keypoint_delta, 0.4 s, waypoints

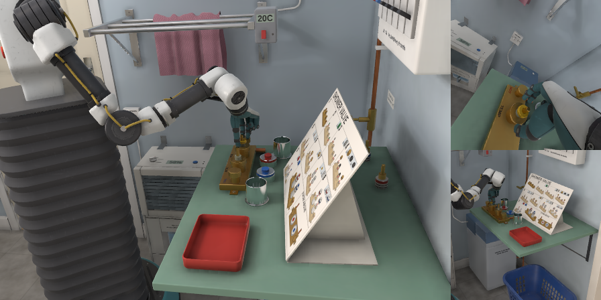R 19 507 1152, 0 100 0, 36 0 93, 55, tips 15 12 124, 24 81 125, 6 82 126, -10 40 66, -22 39 59. Base. Camera 592, -3 43 90, 100 7 0

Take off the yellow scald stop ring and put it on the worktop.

R499501500506500513496500487t500507500i500492500m500491500r500500499l500500499 B500500500
